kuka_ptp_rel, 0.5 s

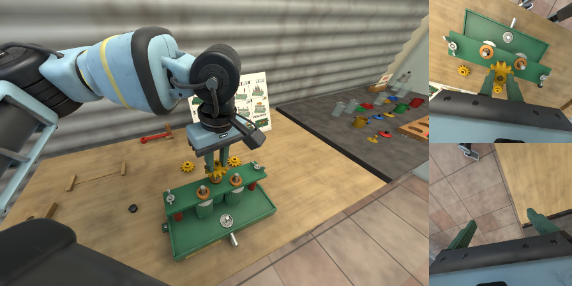R joints 2 135 38 93 129 -90 88, 490 -349 308, -1 -1 -100, 86 51 -1, 110. L joints 138 29 -90 111 -73 92 -51, 432 88 201, 1 0 -100, -73 69 -1, 25. Torso joints 363. Base. Head 17 41. Camera 210 25 472, 72 22 -66, 29 -96 0

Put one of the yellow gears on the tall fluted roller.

L: PTP_REL {A1 -2.94, A2 0.28, A3 -1.75, A4 1.68, A5 -3.57, A6 -2.25, A7 0.87}
L: GRIP(0.9)
